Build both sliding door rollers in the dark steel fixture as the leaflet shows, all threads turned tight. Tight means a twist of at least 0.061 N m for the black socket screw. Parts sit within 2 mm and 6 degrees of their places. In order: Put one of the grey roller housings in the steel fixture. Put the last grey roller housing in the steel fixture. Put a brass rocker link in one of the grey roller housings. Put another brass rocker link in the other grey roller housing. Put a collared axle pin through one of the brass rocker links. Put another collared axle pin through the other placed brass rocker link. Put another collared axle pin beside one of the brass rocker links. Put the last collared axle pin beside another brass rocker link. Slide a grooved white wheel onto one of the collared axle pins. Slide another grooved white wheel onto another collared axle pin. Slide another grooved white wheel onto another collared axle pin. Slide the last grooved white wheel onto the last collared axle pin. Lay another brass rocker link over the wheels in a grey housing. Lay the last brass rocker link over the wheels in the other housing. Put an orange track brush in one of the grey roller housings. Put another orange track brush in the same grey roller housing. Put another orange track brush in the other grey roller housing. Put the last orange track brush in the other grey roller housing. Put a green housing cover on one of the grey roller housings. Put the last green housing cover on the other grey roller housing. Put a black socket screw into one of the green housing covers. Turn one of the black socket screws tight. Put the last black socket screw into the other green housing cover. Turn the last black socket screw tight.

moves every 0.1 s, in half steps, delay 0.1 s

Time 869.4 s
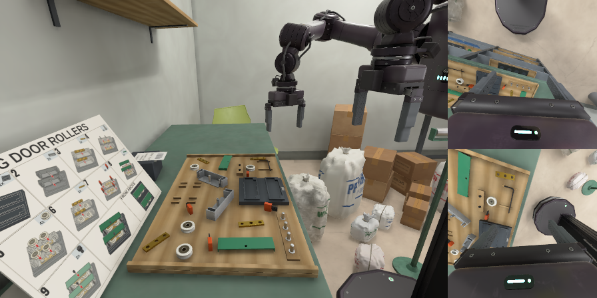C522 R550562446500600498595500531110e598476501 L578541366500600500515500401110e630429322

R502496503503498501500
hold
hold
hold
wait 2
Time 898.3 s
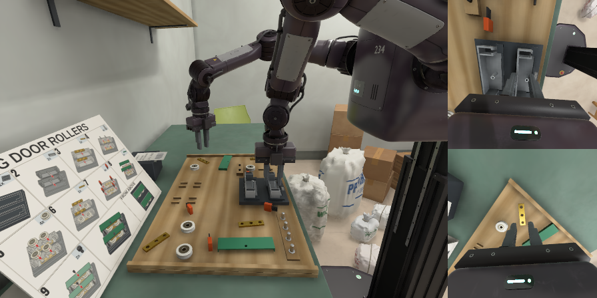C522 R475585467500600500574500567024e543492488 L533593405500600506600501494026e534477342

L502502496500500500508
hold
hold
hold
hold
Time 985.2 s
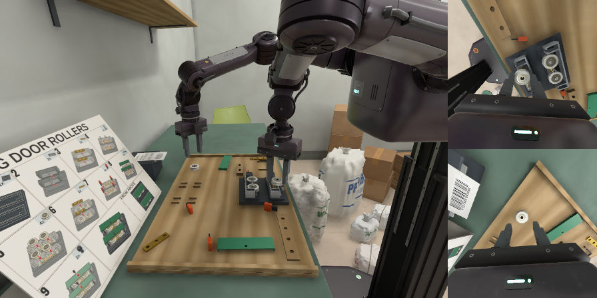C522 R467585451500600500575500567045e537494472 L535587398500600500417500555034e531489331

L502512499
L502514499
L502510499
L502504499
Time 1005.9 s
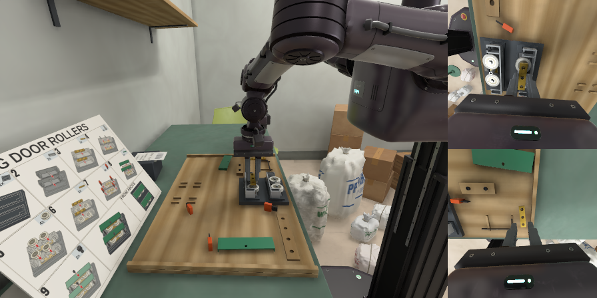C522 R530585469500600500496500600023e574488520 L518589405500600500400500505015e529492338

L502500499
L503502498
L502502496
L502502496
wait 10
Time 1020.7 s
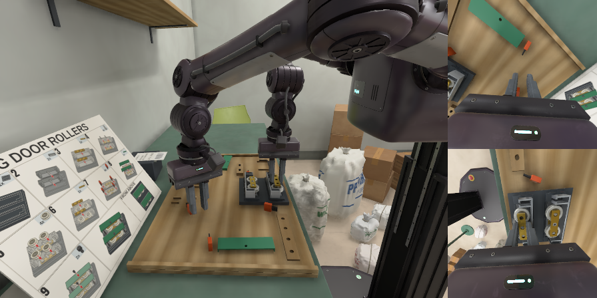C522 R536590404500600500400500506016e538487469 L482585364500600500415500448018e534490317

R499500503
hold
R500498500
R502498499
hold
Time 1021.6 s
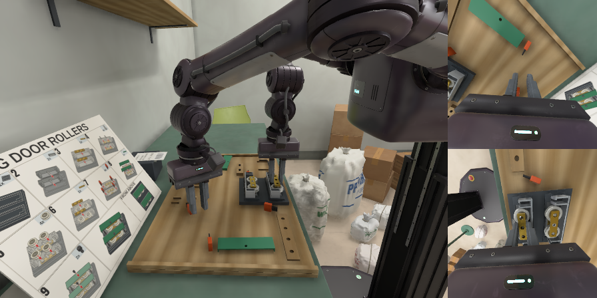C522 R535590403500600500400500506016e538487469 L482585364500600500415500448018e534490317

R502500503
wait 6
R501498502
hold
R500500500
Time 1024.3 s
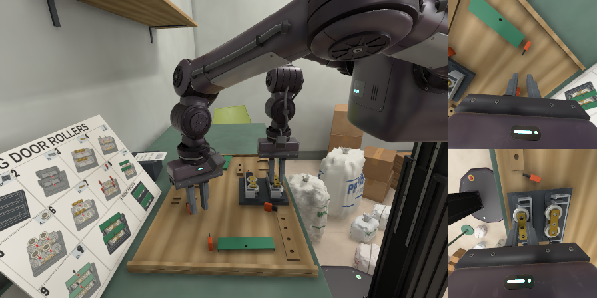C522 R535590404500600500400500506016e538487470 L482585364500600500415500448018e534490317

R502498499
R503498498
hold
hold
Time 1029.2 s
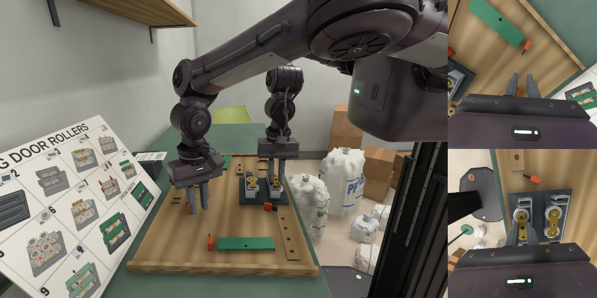C522 R535590404500600500400500505016e538486469 L482585364500600500415500448018e534490317

hold
R501498502
hold
R500498500
hold
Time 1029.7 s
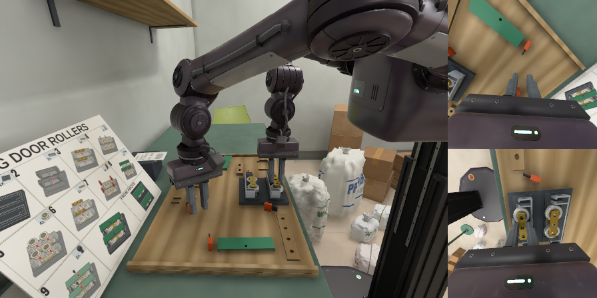C522 R535590404500600500400500505016e538486469 L482585364500600500415500448018e534490317

hold
R502498499
hold
R504498500
hold
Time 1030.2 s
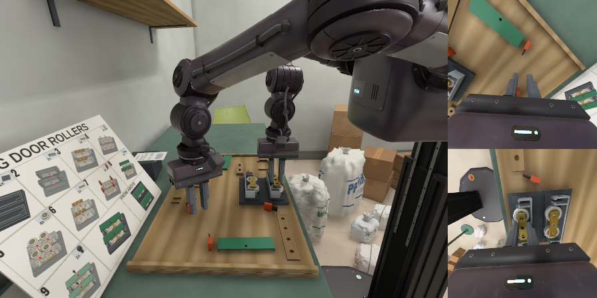C522 R535590403500600500400500505016e538486469 L482585364500600500415500448018e534490317

R504500502
R502500503
hold
R501502502
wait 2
R501500502
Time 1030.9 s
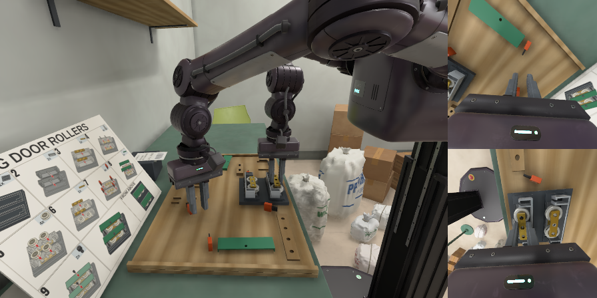C522 R535590404500600500400500505016e538486469 L482585364500600500415500448018e534490317

hold
hold
R501498502
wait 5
R503500501
hold
hold
hold
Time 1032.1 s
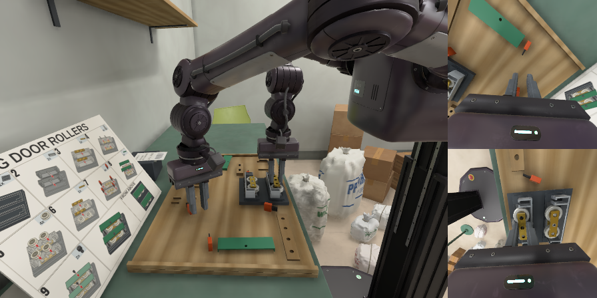C522 R535590404500600500400500505016e538486469 L482585364500600500415500448018e534490317

R503502501
R503506501
hold
hold
hold
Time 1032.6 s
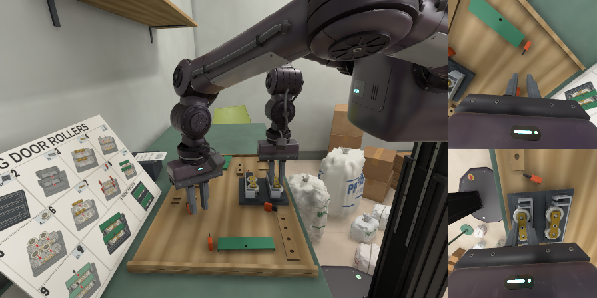C522 R535591404500600500400500505016e538487469 L482585364500600500415500448018e534490317

R501498502500500500510
R501500502500500500503
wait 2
R503498501
R501498502
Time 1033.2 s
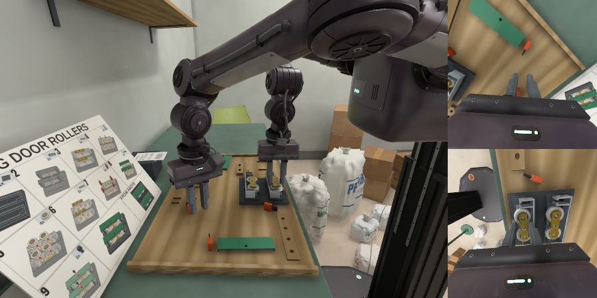C522 R535591404500600500400500505025e538487469 L482585364500600500415500448018e534490317

hold
hold
hold
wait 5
R501482502
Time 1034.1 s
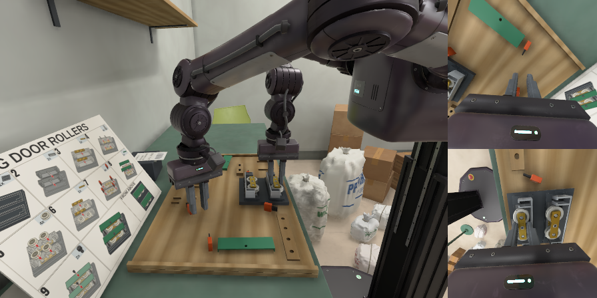C522 R535591404500600500400500505019e538487469 L482585364500600500415500448018e534490317

R497466507
R481470533500504500500
R460482560500508500500
R449492577500508500500
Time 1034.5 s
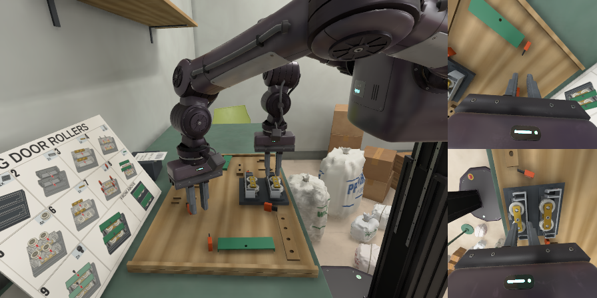C522 R532586408500600500400500507019e540484473 L482585363500600500415500448018e534490317

R446498580500508500500
R451504573500508500500
R460508560501506502500
R475516539
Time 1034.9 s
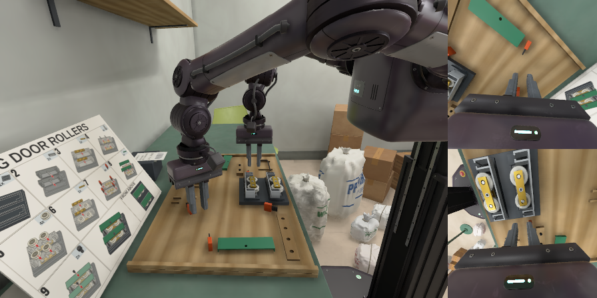C522 R520586425500600500401500513019e544484486 L482585364500600500415500448018e534490317

R487524520500502500500
R496528509
R499524503
R503514501
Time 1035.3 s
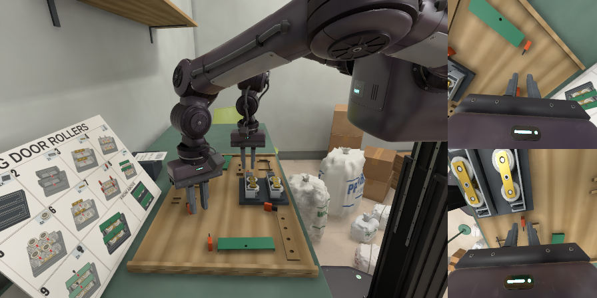C522 R517591429500600500401500514019e545486488 L482585364500600500415500448018e534490317

hold
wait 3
R502498499
R501498497
hold
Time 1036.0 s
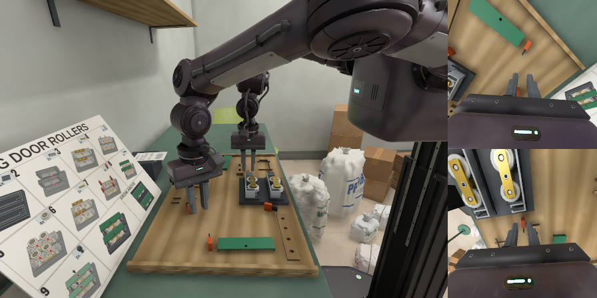C522 R517593429500600500401500514019e544487488 L482585364500600500415500448018e534490317

hold
hold
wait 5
R501506502500502500500
R500512504500504500500
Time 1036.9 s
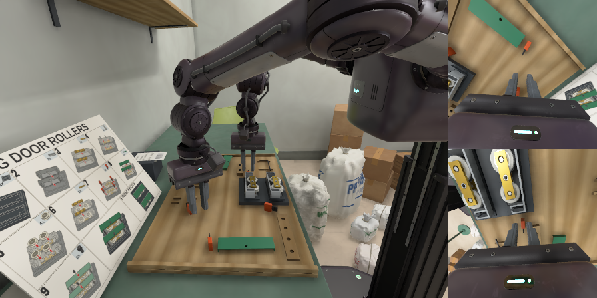C522 R517593429500600500401500514019e544487488 L482585364500600500415500448018e534490317

R500516504
R501514502
R503508498
hold
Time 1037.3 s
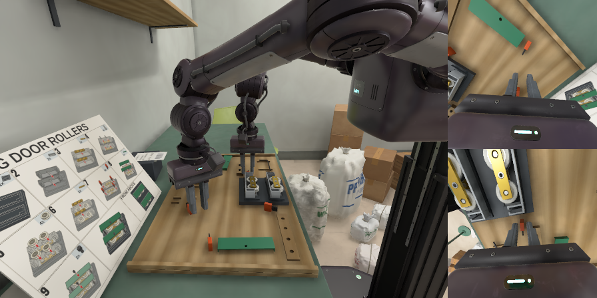C522 R516596429501600500401500516019e544489488 L482585364500600500415500448018e534490317

R503498501
R501498502500500500482
hold
hold
hold
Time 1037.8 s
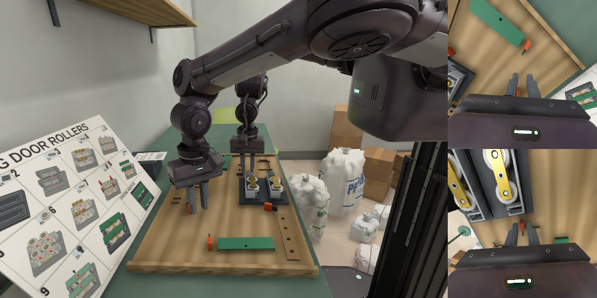C522 R516596429501600500401501516019e543489487 L482585364500600500415500448018e534490317

hold
hold
hold
hold
R503480501e503486498
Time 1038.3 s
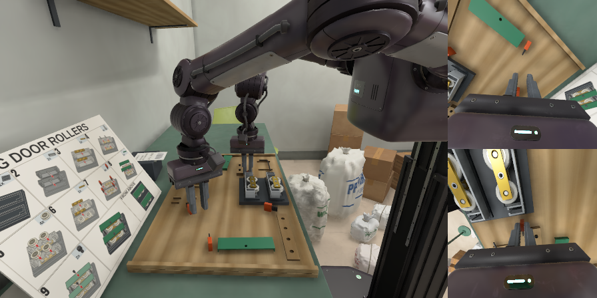C522 R516596429501600500401501516008e543490487 L482585364500600500415500448018e534490317

R503460501501502502500e508474502 Le497496511
R503440498501514502500e510472505
R503430493500526500500e511470503
R502454487500546500500
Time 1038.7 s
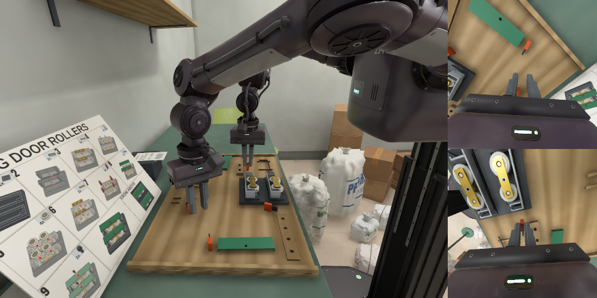C522 R516586429500600500403500523008e545485489 L482585364500600500415500448018e535489318

R501484483500562500500
R501498483499568498500
R501500483500570500500
R503500482500570500500
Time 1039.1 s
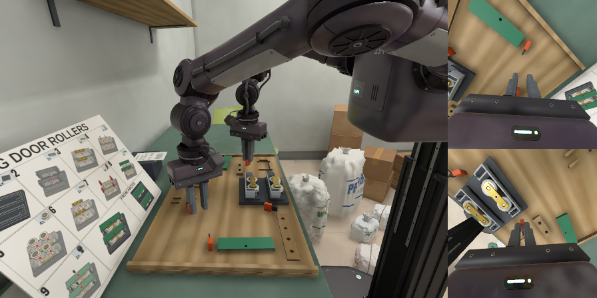C522 R516582425500600500424500565008e545484488 L482585364500600500415500448018e535489318

R503498482500568500500e489510483
R503498482500568500500e493494481
R503500482501568502500e493494481
R501500483501566502500e492506486
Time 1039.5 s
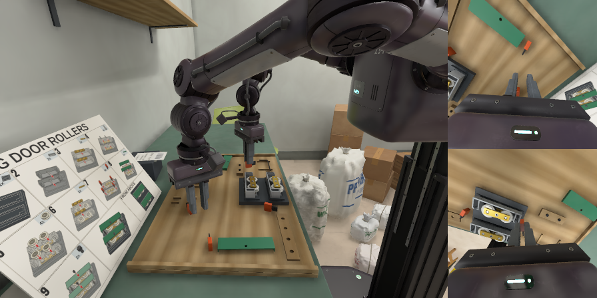C522 R516582421500600500468500595008e543486485 L482585364500600500415500448018e535489317

R502500485500558500500e491514489
R504506491500538500500
R502512496500520500500
R502510499
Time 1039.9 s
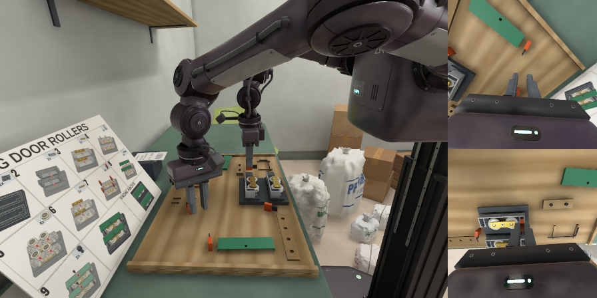C522 R517584418500600500504500600008e542488483 L482585364500600500415500448018e535489318

hold
hold
hold
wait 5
R503502501
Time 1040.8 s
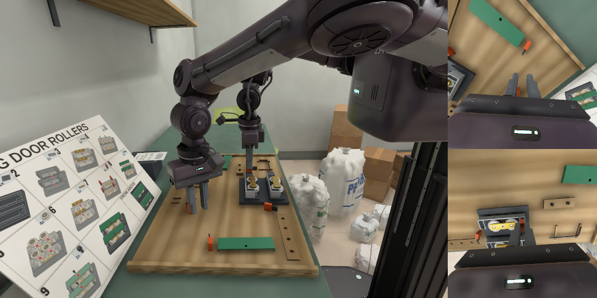C522 R516585418500600500506500600008e541489482 L482585364500600500415500448018e535489318

R501504502
R501504502
R503504501
hold
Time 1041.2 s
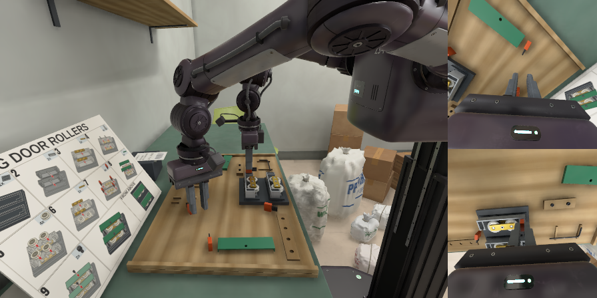C522 R516585418500600500506500600008e541489482 L482585364500600500415500448018e535489318

R503502501
hold
hold
R503500501
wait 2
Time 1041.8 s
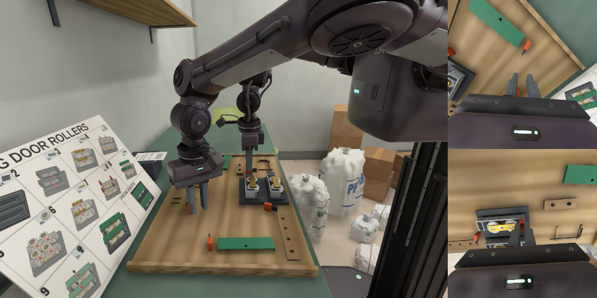C522 R516586418500600500506500600008e541490482 L482585364500600500415500448018e535489318

hold
R502506499
R502514499
R501516502
R501512502
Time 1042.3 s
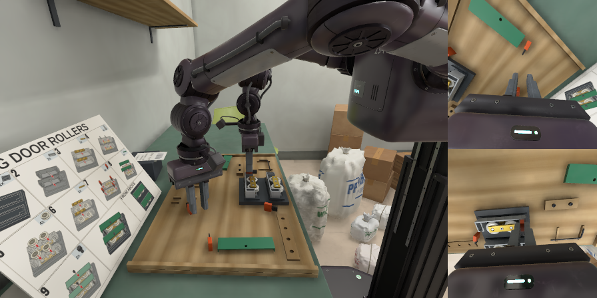C522 R516588418500600500506500600008e541491482 L482585364500600500415500448018e535489318

R503506501
hold
hold
hold
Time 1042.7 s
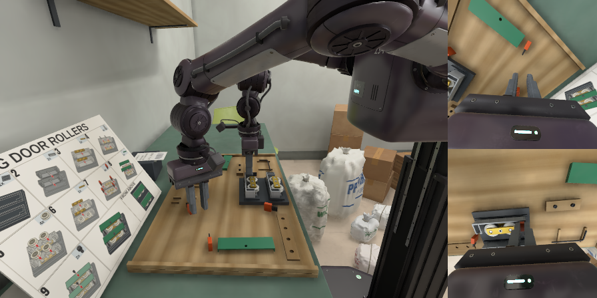C522 R516590418500600500506500600008e541492482 L482585364500600500415500448018e535489318

R503498501500500500510
R501498502500500500506
hold
hold
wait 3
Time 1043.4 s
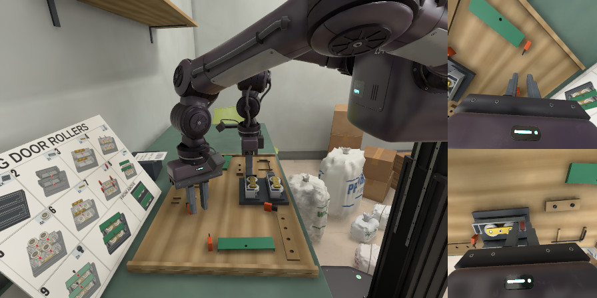C522 R516590418500600500506500600014e541492482 L482585364500600500415500448018e535489318

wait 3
R501482502 L497502514
R498468508500492500530 L489506528
R487476536500468500500 L478510549
R474492564500446500500 L471516563
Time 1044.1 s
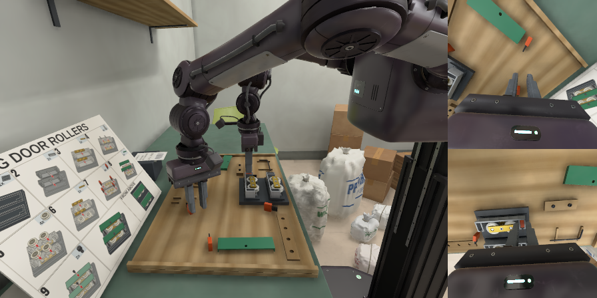C522 R516586419500600500503500600014e541490483 L480586367500600500415500448018e533490321

R468498577498434501500e523482537 L472518565
R467498579498432501500e523482533 L477516557
R468498577500430500500e521480527 L486516535
R468498574500430500500e517484520 L496518512
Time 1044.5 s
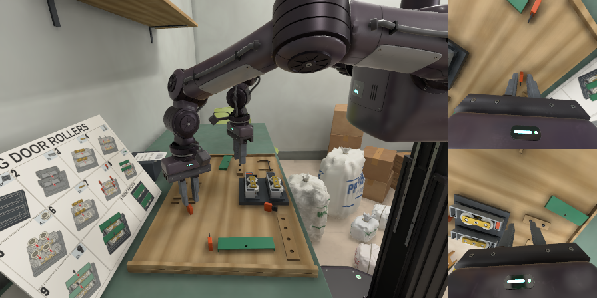C522 R509585435500600500458500591041e547486491 L473590380501600500415500448018e529495336

R467498572501430502500e514494519
R467498572501430502500e512510523 L503502498
R467498575500432500500e510510520
R469498571500436500500e508512516
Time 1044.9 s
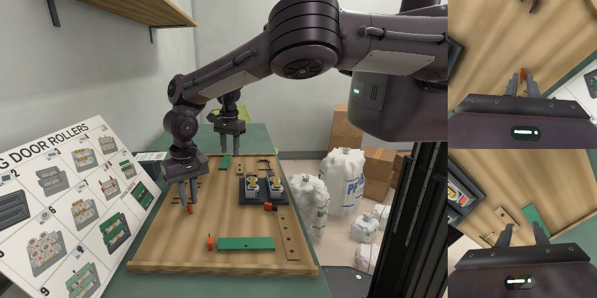C522 R501585451500600500417500556044e551484497 L473593382500600500415500448018e529497339

R477498554500450500500e504512510
R487498536500466500500
R494498518503482501500
hold
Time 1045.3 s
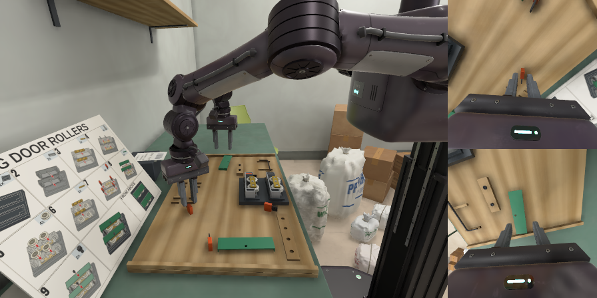C522 R495585464500600499402501520044e553485501 L473593382500600500415500448018e529497338

hold
hold
hold
hold
hold
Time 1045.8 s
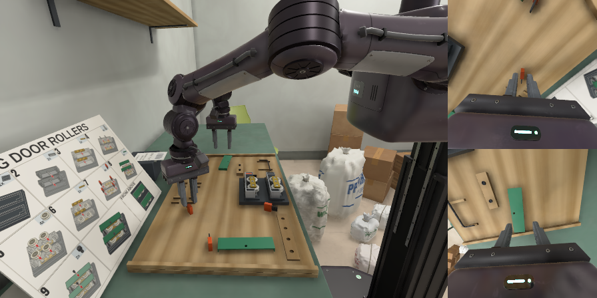C522 R495585465500600500402500518044e553485500 L473593382500600500415500448018e529497338

R502498496
hold
R503498498
hold
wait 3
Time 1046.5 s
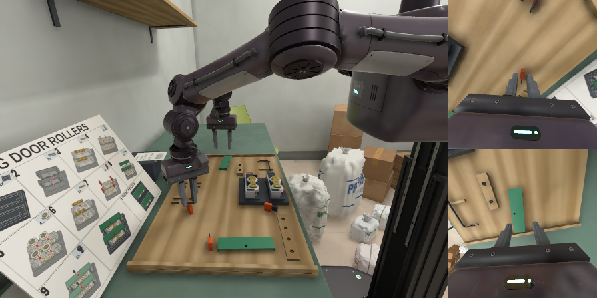C522 R495585464500600500402500518044e553485500 L473593382500600500415500448018e529497338

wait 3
L502506499
L502514499
L502516499
L502512499
L503506498
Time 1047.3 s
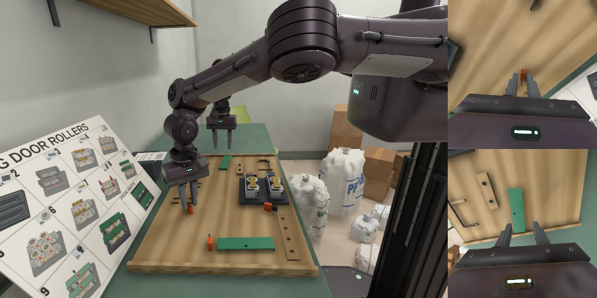C522 R495585464500600500402500518044e553485500 L472595382500600500415500448018e528498339

hold
hold
L503500498500500500482
hold
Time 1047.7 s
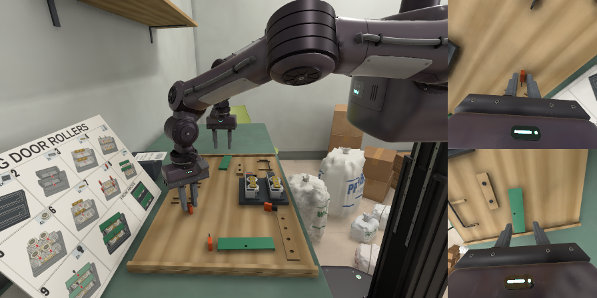C522 R495585464500600500402500518044e553485500 L473596382500600500415500448018e528499339

hold
hold
hold
hold
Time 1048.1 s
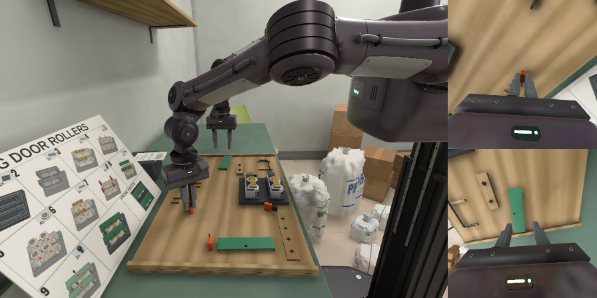C522 R495585464500600500402500518044e553485500 L473596382500600500415500448009e528499339

hold
hold
L503478498
L504456500500504500500
L514436500500516500500
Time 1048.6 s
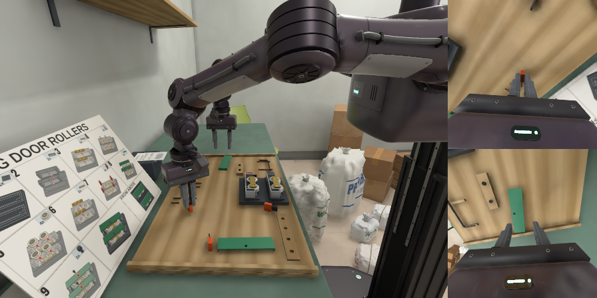C522 R495585464500600500402500518044e553485500 L473593382500600500414500448008e528498339

L526432505500532500500
L538454507500552500500e509458492
L547486508499568498500e508466495
L551500511500572500500
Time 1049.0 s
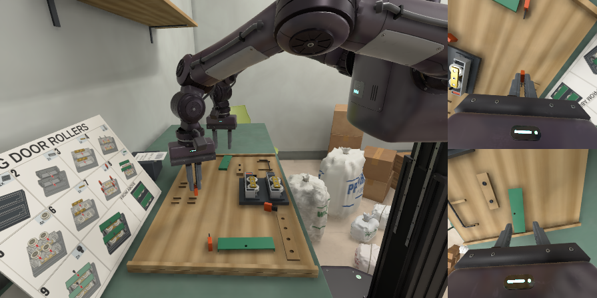C522 R495585464500600500402500518044e553485500 L479582384500600500403500478008e530488335

L552500512500572500500
L551498511500574500500
L551498511500574500500
L551498511502572499500
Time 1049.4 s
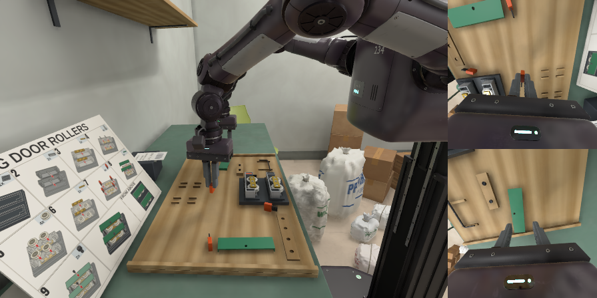C522 R495585464500600500402500518044e553485500 L490582387500600500406500534008e532483332

L553498509500572500500e509474504
L551500511500574500500
L552498512500574500500
L551498511500572500500
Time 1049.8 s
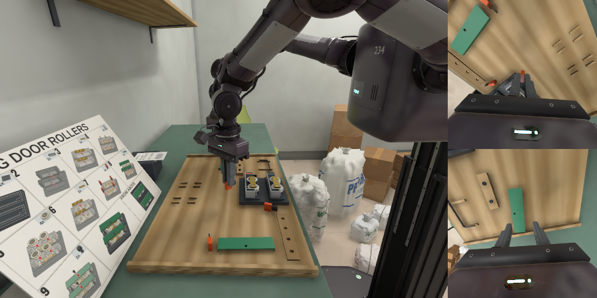C522 R495585464500600500402500518044e553485500 L501583389500600500440500580008e535477332

L551500511499572498500
L549500510501570497500e508478514
L543500509502562499500
L530506507500542500500
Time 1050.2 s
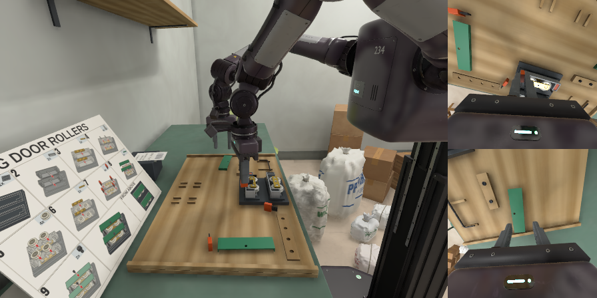C522 R495585464500600500402500518044e553485500 L512583392500600500490500600008e537472333

L517512501500522500500
L509508499500510500500
hold
hold
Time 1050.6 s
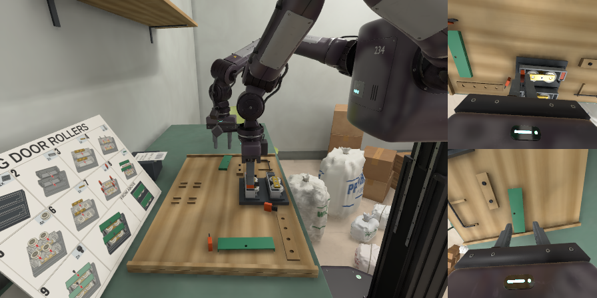C522 R495585464500600500402500518044e553485500 L515585393500600500507500600008e537471335

hold
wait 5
L503504498
L503508498
L503508498
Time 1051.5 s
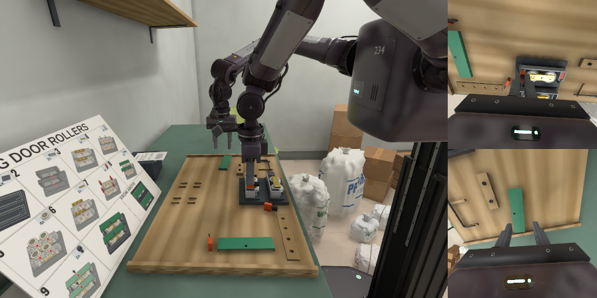C522 R495585464500600500402500518044e553485500 L515585393500600500506500600008e537471335

hold
L502502496
L502502496
L502502499
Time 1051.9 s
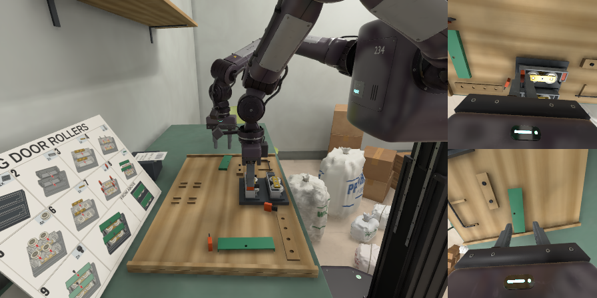C522 R495585464500600500402500518044e553485500 L515586393500600500506500600008e536472335

L502502499
hold
hold
hold
